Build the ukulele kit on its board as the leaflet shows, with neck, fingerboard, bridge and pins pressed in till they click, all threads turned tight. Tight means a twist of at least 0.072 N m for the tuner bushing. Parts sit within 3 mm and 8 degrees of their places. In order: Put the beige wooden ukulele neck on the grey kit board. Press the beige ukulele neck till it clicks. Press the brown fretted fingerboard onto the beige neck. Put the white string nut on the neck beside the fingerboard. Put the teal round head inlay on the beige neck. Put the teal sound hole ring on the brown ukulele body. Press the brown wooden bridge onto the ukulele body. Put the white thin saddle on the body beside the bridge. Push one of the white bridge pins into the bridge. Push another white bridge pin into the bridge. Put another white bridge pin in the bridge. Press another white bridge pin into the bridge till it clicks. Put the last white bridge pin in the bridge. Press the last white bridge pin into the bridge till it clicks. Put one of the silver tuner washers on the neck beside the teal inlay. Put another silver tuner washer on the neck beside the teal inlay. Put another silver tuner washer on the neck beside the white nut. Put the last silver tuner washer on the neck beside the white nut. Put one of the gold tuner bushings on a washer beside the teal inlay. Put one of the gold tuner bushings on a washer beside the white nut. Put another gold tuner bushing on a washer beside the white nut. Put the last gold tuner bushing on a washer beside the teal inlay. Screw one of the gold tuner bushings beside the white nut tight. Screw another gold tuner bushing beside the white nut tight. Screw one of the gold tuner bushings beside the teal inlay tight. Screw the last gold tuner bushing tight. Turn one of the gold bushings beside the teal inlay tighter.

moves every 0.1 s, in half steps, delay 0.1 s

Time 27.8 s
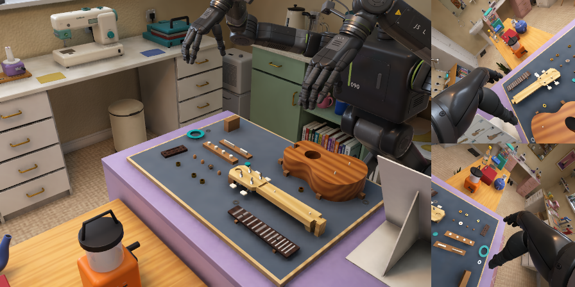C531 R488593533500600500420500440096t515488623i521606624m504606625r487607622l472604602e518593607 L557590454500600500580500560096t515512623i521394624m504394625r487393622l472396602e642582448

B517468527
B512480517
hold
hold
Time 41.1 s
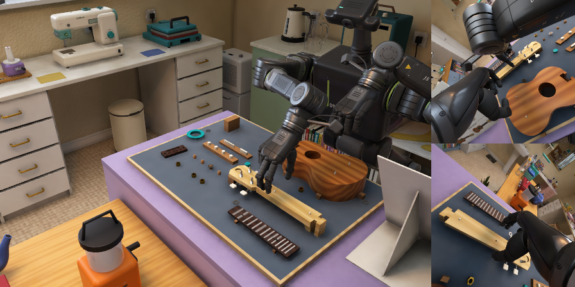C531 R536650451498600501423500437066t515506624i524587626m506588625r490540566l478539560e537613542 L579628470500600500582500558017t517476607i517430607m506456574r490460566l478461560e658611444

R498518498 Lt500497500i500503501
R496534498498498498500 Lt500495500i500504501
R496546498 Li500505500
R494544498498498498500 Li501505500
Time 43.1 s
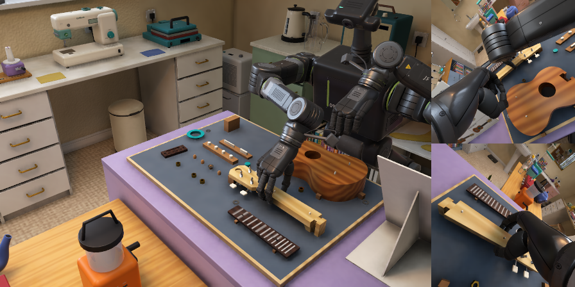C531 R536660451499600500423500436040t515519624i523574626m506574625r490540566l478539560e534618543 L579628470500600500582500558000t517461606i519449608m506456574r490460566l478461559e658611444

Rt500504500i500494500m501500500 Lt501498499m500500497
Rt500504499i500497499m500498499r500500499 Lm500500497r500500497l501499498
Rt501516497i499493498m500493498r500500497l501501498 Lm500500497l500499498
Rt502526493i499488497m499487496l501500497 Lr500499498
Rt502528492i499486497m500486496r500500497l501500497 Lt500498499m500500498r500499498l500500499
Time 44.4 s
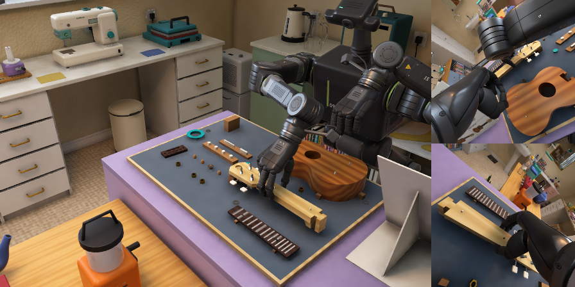C531 R536654452499600500423500436035t515522624i523571625m506571625r490540558l479540553e534614543 L579628470500600500582500558000t517461606i519449607m506456568r490459561l479460555e659611444

R495442560r500501499l500501499 Lt500499499
R494458584504500498500 L496502500
R493474600506500498500
R494486606508500498500r499501499l500501499
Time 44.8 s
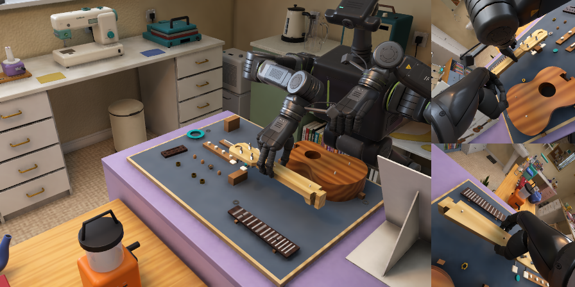C531 R536645462499600501423500436035t515522624i523571625m506571625r490541557l478541552e528609550 L580628470500600500582500558000t517461606i519449607m506456568r490459561l479460555e658611444

R496490608508500498500
R496490608508500496500e448490577
R496490608508500496500e454490577
R494492608508500496500
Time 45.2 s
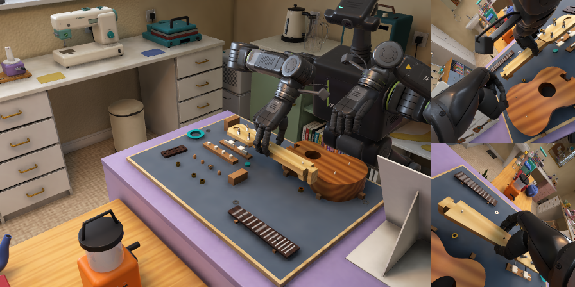C531 R535641486501600505423504436035t515522624i523571625m506571625r490542556l478542551e514606568 L580628470500600500582500558000t517461606i519449607m506456568r490459561l479460555e659611444

R494492608508500498500
R494490610508500498500e471472588
R496490608508500498500e481464591 Lt501498499
R495492604508500498500e483468593 Li501502499
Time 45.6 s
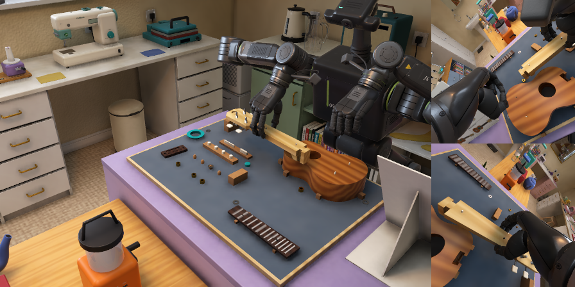C531 R535639504502600509423507436035t515522624i523571625m506571625r490542556l478542551e509605580 L579628470500600500582500558000t517461606i519449607m506456568r490459561l479460555e659612444

R497494596508500498500e491468589
R496496582e496468582 Lt500498500
R497504566506500498500e498478568
R496510542e498488546
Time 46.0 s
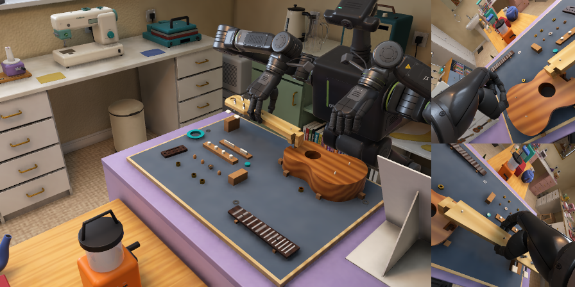C531 R534638525503599513424510436035t515522624i523571625m506571625r490542556l478542551e506599599 L579628470500600500582500558000t517461606i520449607m506456568r490459561l479460555e659611444

R497518522504500498500e497498526
Re501496510 Li500502499
R498506500
hold
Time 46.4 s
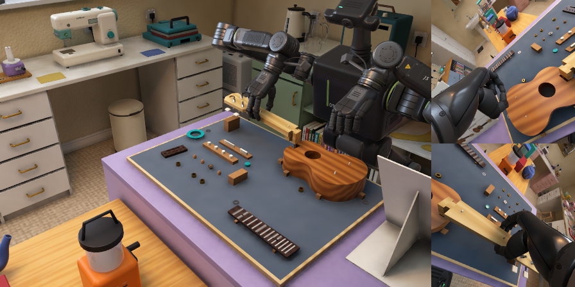C531 R534640530504599514424512437035t515522624i523571625m506571625r490542556l478542551e505600602 L579628470500600500582500558000t517461606i520449607m506456568r490459561l479460555e659611444

hold
hold
hold
hold
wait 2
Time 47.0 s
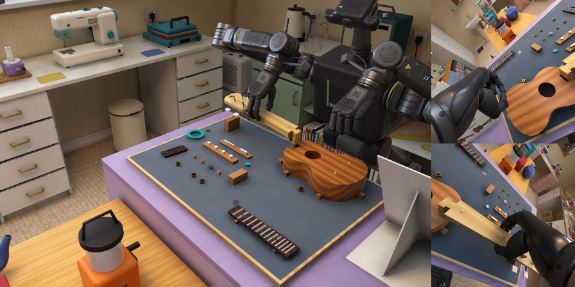C531 R534640530504599514424512437035t515522624i523571625m506571625r490542556l478542551e505600602 L579628470500600500582500558000t517461606i520449607m506456568r490459561l479460555e659611444

L498502498
hold
Rt503528491r500501500
hold
R498502498 L498502498
hold
R498504498
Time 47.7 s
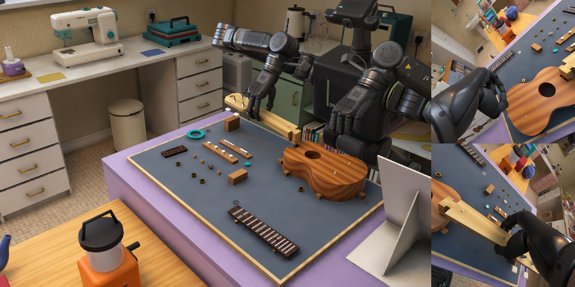C531 R534640530503599514424512437035t516522624i523572625m506571625r490543556l478542551e505600602 L579628470500600500582500558000t517461606i520449607m506456568r490459561l479460555e659611444

R498506496
R498508496502500502500 Li500501499
R498510496
R498510496
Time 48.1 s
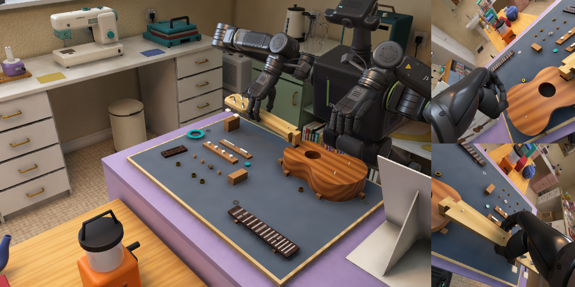C531 R534641530503599515424512437035t516522624i523572625m506571625r490543556l478542551e505600601 L579628470500600500582500558000t517461606i520449607m506456568r490459561l479460555e659611444

R498510498
R498508498 L498502498
R498508498
R498506496
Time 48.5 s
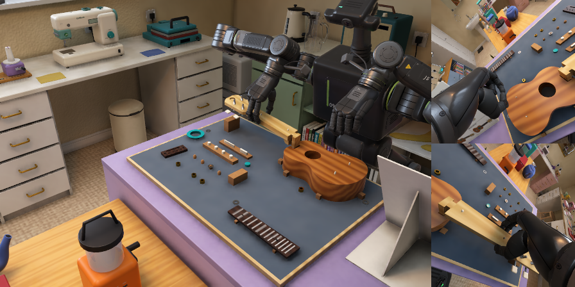C531 R534642529503599515423512437035t516522624i523572625m506571625r490543556l478542551e505601601 L579628470500600500582500558000t517460606i520449607m506456568r490459561l479460555e659611444

R500506496
hold
R500504496
Li500502499
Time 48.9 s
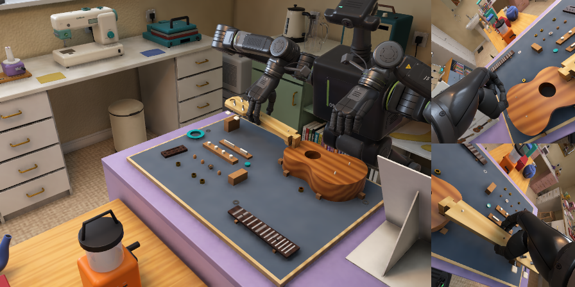C531 R534643529502599515423512437035t516522624i523571625m506571625r490543556l478542551e505601601 L580628470500600500582500558000t517460606i520449607m506456568r490459561l479460555e659611444

R498504496
R498504496498500498500
R498506498
R496506498498500498500
R496506498498500500500
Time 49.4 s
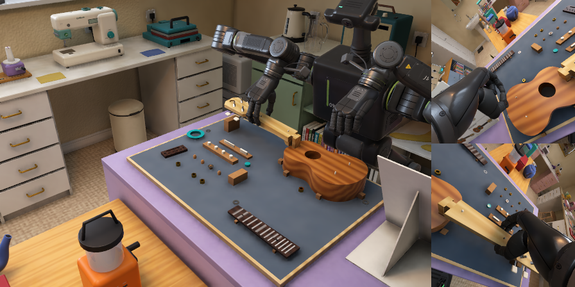C531 R534644529503599514424512437035t516522624i523571625m506571625r490543556l478542551e504602601 L579628470500600500582500558000t517460606i519449607m506456568r490459561l479460555e659611444

R496506498496500500500
R498508500494500502500
R500510502492500502500
R502512504492500504500
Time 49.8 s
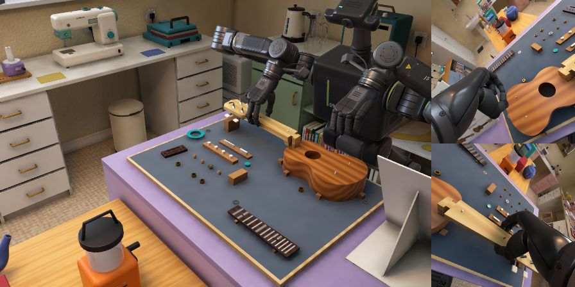C531 R534645529502599511424509436035t515522624i523571625m506571625r490543556l478542551e504603603 L580628470500600500582500558000t517460606i519449607m506456568r490459561l479460555e659611444

R502512504492500504500
R502512502492500504500
R502514500492500504500
R500514500
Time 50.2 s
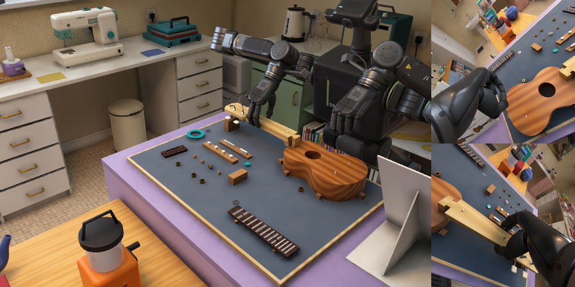C531 R535647530500600506424504436035t516522624i523571625m506571625r490543556l478542551e503604604 L579628470500600500582500558000t517460606i519449607m506456568r490459561l479460555e659611444

R498514500496500502500
R498514500
R500516500498500500500 Lt500499499
R500516500498500500500
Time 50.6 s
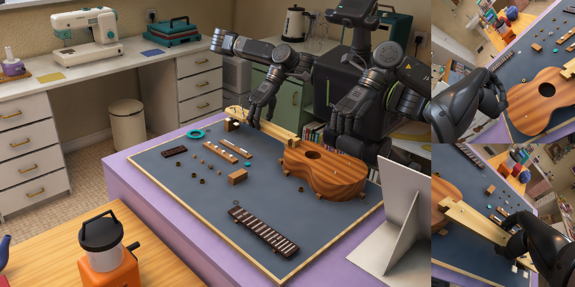C531 R535650530498600503423500436035t516522624i523571625m506571625r490543556l478542551e503606605 L579628470500600500582500558000t517460606i519449607m506456568r490459561l479460555e659611444

R498514498
R496514498
R498514498
R498514498
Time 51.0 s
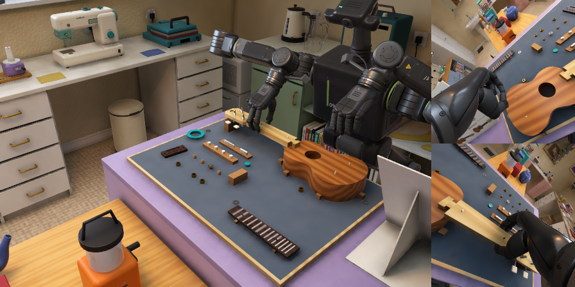C531 R535652530498600502424500436035t516522624i523571625m506571625r490543556l478542551e502607605 L580628470500600500582500558000t517461606i519449607m506456568r490459561l479460555e659611444

R498514498
R498514498
R498514498498500498500
R498510498
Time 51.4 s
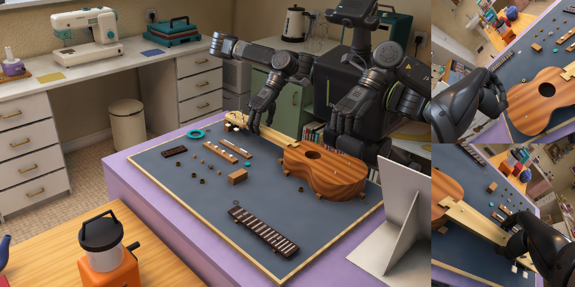C531 R535655530498600502424500436035t516522624i523571625m506571625r490543556l478542551e502609605 L579628470500600500582500558000t517461606i519449607m506456568r490459561l479460555e659611444

hold
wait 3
R498504498
hold
hold
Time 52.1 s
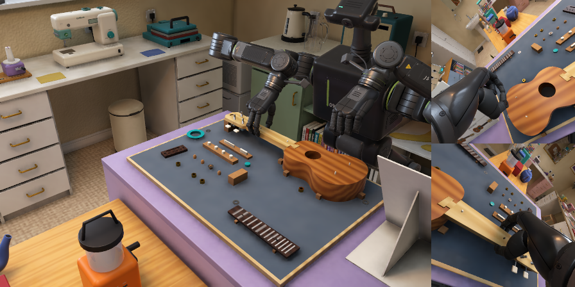C531 R535655530498600501424499436035t516522624i523571625m506571625r490543556l478542551e502609606 L580628470500600500582500558000t517461606i519449607m506456568r490459561l479460555e659611444

hold
R498504498t501517496i500491498m500491497 L489512511
Rt500503500i500498500m500498500 L477522527
Rt500499500i500501500m500501500 L463538552500502500500t500498499i500502499
Rt500499500i499502500m500502500 L450550569500504500500
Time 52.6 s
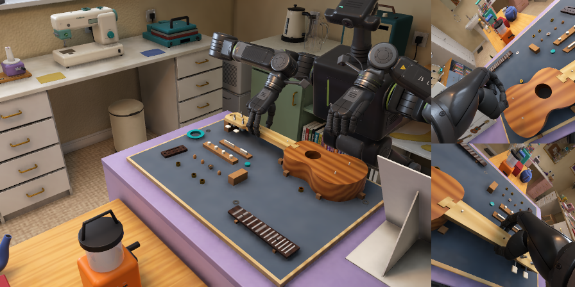C531 R535655530498600501423499436037t516519624i524572625m506572625r490543556l478542551e502609606 L576631475500600500582500557000t517461606i519449607m506456568r490459561l479460555e654611443

Rt500499500i500502500m500502500 L440560585t501498499
R498500500t500498500i500502500m500502500 L437562589500504500500e399484517
R498482500t500493500i500507500m500507500r500499502l500499502e506474508 L439562589500504500500e397484523
R492462504t500491500i500509500m500509500r500499504l500499503 L442560583502504500500e403488527
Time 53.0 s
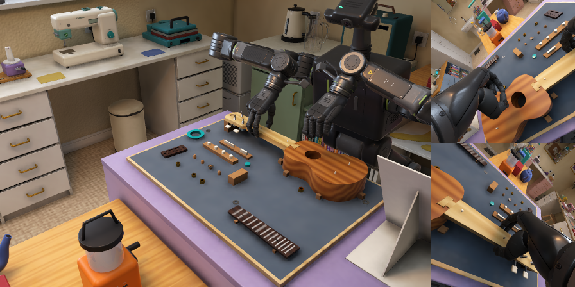C531 R535655531499600501424500436044t516517624i524576625m506576625r490542556l478542551e502609606 L564642492500600499583500555000t518461606i519449607m506456568r490459561l479460555e635610446

R473446525r500497505l501498505 L452554571502504502500e415498526
R449444553t500497500m500504500r500499506l501499503 L461548554
R426448578l501498504 L476542533
R415458589500500498500r500501503 L487532517
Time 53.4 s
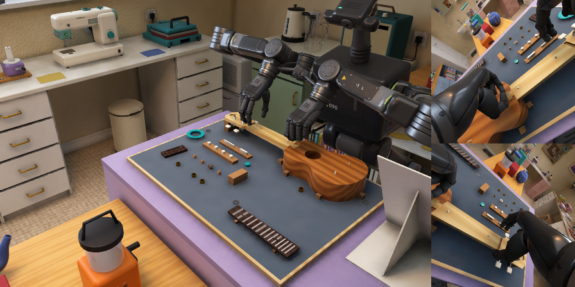C531 R526644540498600501424499436058t516510624i524583625m506583625r490540563l478540556e503608621 L557652504500600500584500554000t518461606i519449607m506456568r490459561l479460555e620612450

R411466593r500500502l501499503 L496520502
R411468593t500504500i500497500m500497500r500500502l500500502e541534634 L498510498
R411468593t500509500i500492500m500492500
R409466595500500500500t499512500i500488500m500488500
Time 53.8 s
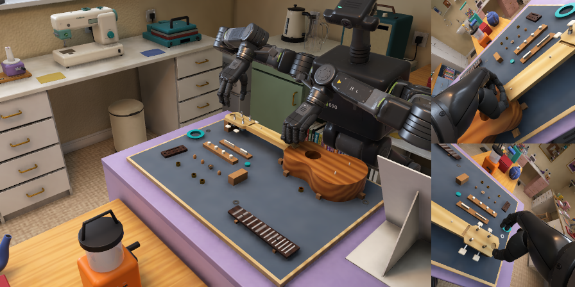C531 R509636559499600500424500436051t516514624i524580625m506580625r490540566l478539559e509615645 L556654505499600500584501554000t518461606i519449607m506456568r490459561l479460555e620613450

R413470593t499511500i500488500m500488500
R418472584t500510500i500489500m500488500
R430474572500500500500t500508500i500495500m500495500
R441478559t500503500i500496500m500496500
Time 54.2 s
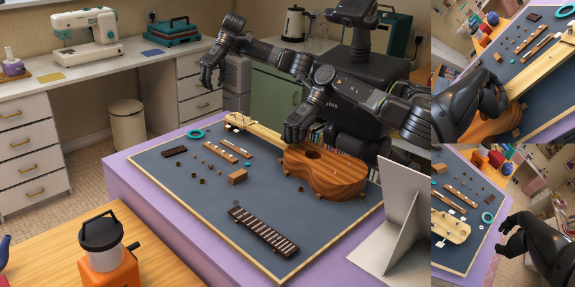C531 R492631576500600500424500435024t515526625i524566626m506566625r490541566l478539560e516621658 L556654505500600500584500554000t518461606i519449607m506456568r490459561l479460555e620613450

R458486540 L500502496
R471492526t501506498i500494499m500495499r500500499l501500499
R485496511t500502500i500499500m500499500r500499500l501500500
hold
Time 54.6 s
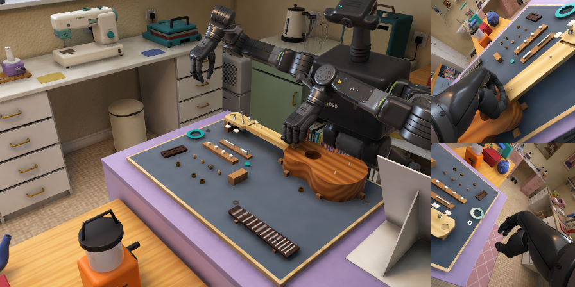C531 R486628583500600500424500435016t515531624i524562625m506563625r490540565l479539559e518622661 L556654504500600500584500554000t518461606i519449607m506456568r490459561l479460555e620613450

Rr500500501
R500502498m500501500
hold
hold
hold
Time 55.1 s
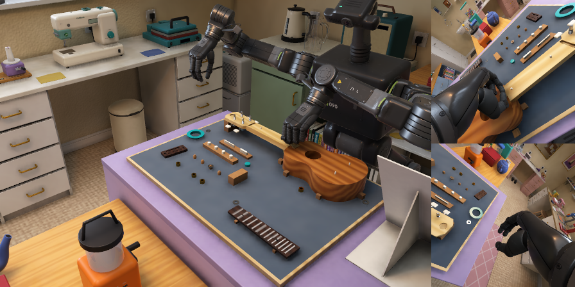C531 R486628583500600500424500436019t515529625i524564626m506564625r490540566l479539560e518622661 L556654504500600500584500554000t518461606i519449607m506456568r490459561l479460555e620613450

R500500494 L500504496
hold
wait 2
Lt500499499
L498506496
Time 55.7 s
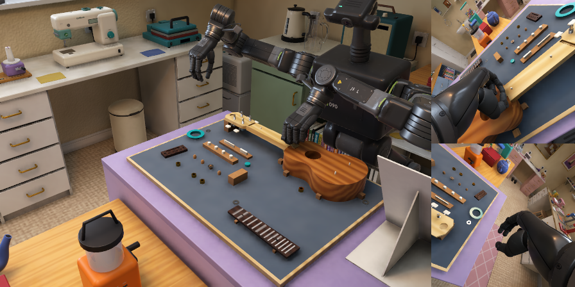C531 R486628583500600500424500436019t515529625i524564626m506564625r490540566l479539560e518622661 L556654504500600500584500554000t518461606i519449607m506456568r490459561l479460555e620613450

L498510496
L498512496
L500512498
L500512498
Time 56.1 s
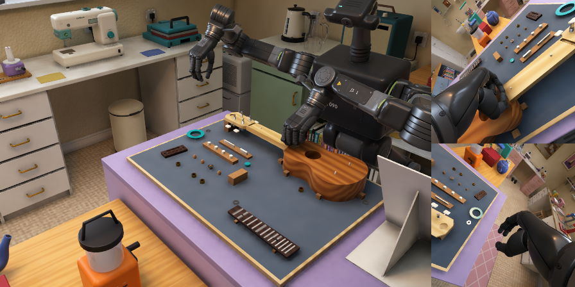C531 R486628583500600500424500436019t515529625i524564626m506564625r490540566l479539560e518622661 L556656504500600500584500554000t517461606i519449607m506456568r490459561l479460555e620614450

L500514498
L500516498
L500518498500502498500t501496498i501503499
L500520498t502489495i502509496
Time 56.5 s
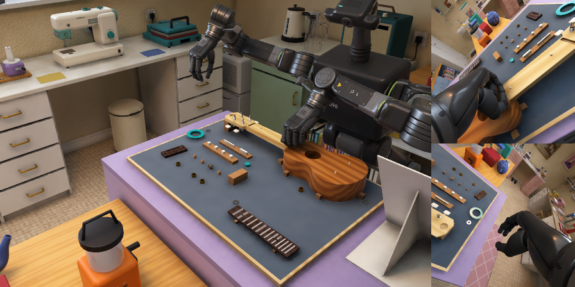C531 R486628583500600500424500436019t515529625i524564626m506564625r490540566l479539560e518622661 L556656504499600500584501554000t517461605i520450606m506456568r490459561l479460555e620614449

L500524498t502484492i502513493m500499498r499499498l500499498
L500528498i502513493m500500497r499500497
L500530498m500500497r500499497l500499498
L500530498m500500497r500499497l500499498
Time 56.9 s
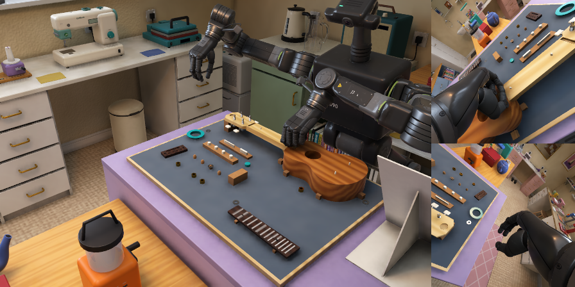C531 R486628583500600500424500436019t515529625i524564626m506564625r490540566l479539560e518622661 L556657504498600500585502553000t518460605i520450606m506456566r490458559l478459553e620615449

Lm500499498l500499498
R496504496 L498504496500500498500
Lm500499499
L498506498500500498500
hold
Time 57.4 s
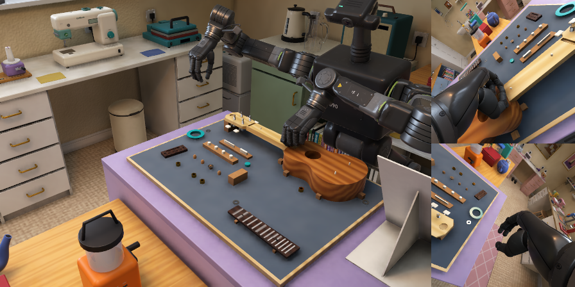C531 R486629583500600500424500436019t515529625i524564626m506564625r490540566l479539560e518622661 L556656504498600500585502553000t517460606i520451607m506455563r490457556l478458551e620615449

hold
hold
L500494492500500496500
L495482480
